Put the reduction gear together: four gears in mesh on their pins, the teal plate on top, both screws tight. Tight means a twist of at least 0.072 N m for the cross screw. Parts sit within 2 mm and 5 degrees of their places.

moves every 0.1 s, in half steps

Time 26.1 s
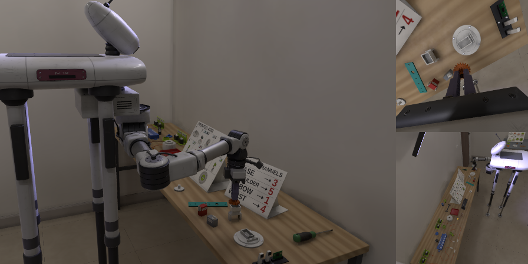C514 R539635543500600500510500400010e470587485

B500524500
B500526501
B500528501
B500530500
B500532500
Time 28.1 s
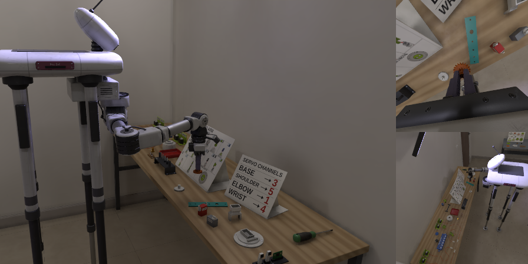C514 R502635619500600500510500401010e435587559

B500545500
B500546500
B500546500
B500546500
B500546501
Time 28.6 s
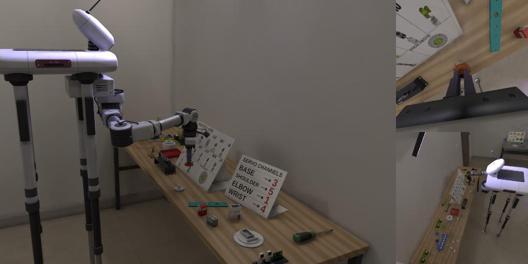C514 R491635642500600500510500401010e424587582

B500545501
B500545500
B500544500
B500543500
B500543500
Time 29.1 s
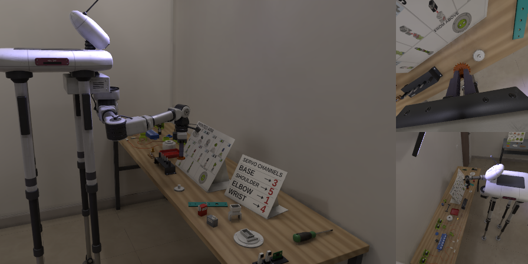C514 R481635664500600500511500401010e413587604

B500542500
B500541501
B500539501
B500538500
B500537500
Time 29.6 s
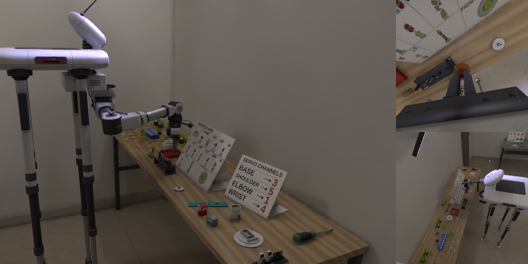C514 R471635684500600500511500401010e404587624

B500536500
B501535500
B501533500
B500531500
B500530500
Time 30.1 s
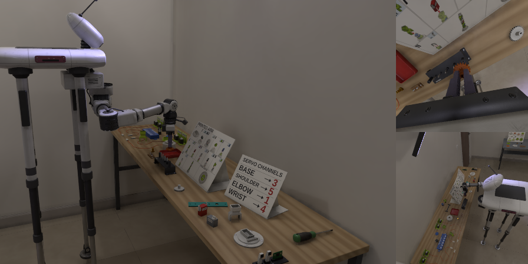C514 R463635700500600500511500401010e396587641

B500528500
B500526500
B500524501
B500523501
B500521500
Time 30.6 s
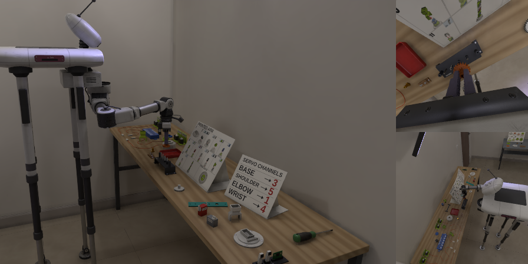C514 R457635713500600500511500401010e390587653

B500518500
B500516500
B500514500
B500512500
B500510500
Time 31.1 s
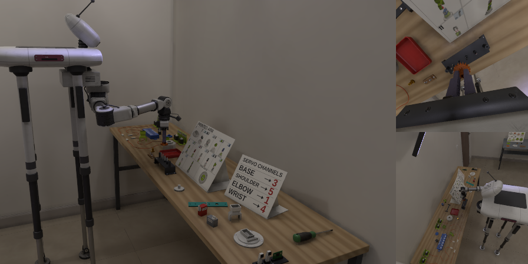C514 R454635720500600500511500401010e386587661

B500508500
B500506500
hold
hold
hold
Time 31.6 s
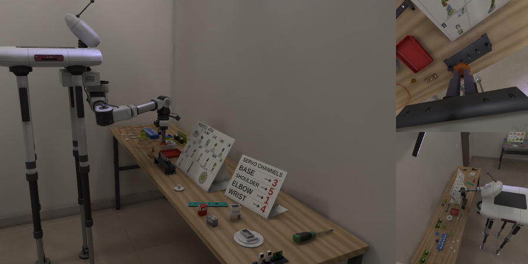C514 R453635722500600500511500401010e385587663

R500512500
R500524502
R502532502
R502536500
R500532500
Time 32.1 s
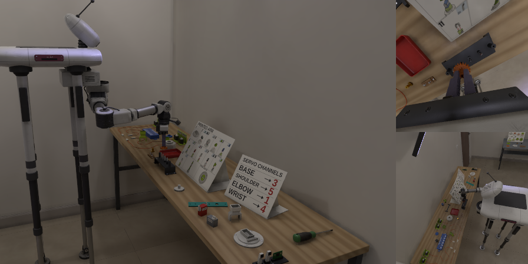C514 R453643722500600500511500401010e385590664

R500522500500502500500
hold
R500502500
hold
hold
R496508502
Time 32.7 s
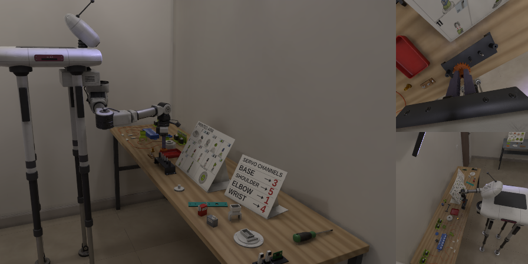C514 R453645722500600500510500400010e384591664

R494516503
R494520503
R494520503
R496518502
R500514500
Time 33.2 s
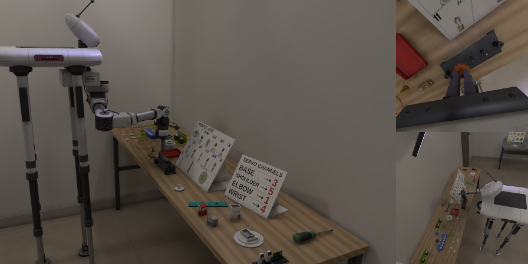C514 R452650723500600500510500401010e384593664

R500514500
R500512500
R500506500
hold
hold
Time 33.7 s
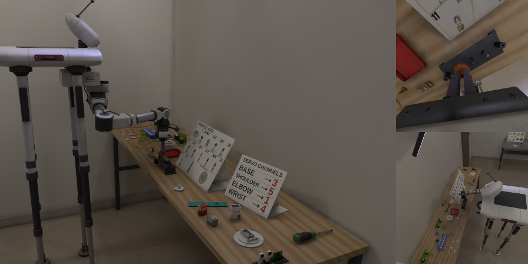C514 R452652723500600500510500400010e383594664

R500514500
R500528500
R500530500e498524504
R498524500e496520502
R498520500
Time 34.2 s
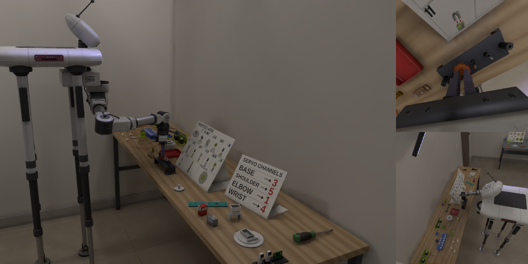C514 R452658723500600500510500400010e383598664

R500518500
hold
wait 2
R500500500500500500514
R500500500500500500506
hold
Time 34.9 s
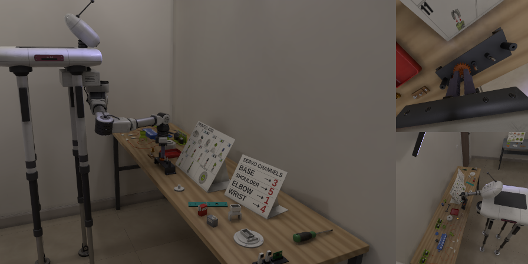C514 R452660722500600500510500400010e383599664

hold
hold
hold
hold
hold
R500484500
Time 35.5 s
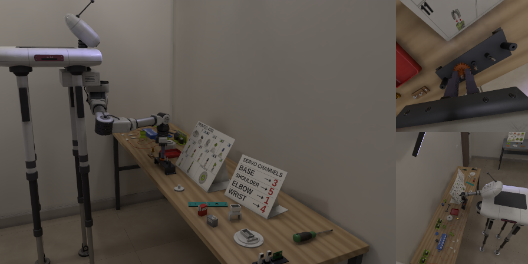C514 R452660722500600500510500400016e383599664

R498464502
R497448508
R494442517500500500514
R488448536
R480458555e527486509
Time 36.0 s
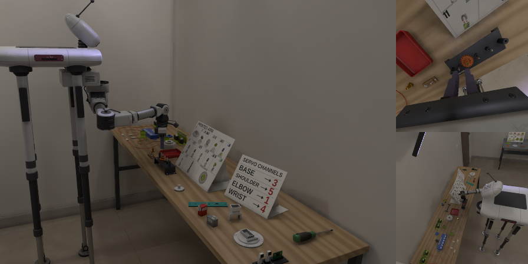C514 R450646729500600500510500400020e385592664

R473476574e541500519
R468492588
R465500597
R463500597
R463500597
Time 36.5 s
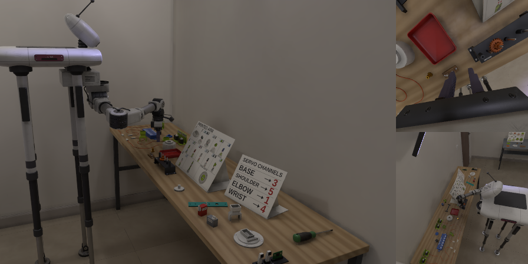C514 R441644753500600499510499400030e400592671

R465500597e571510552
R465500597e571514558
R465502595
R468510588
R471520578
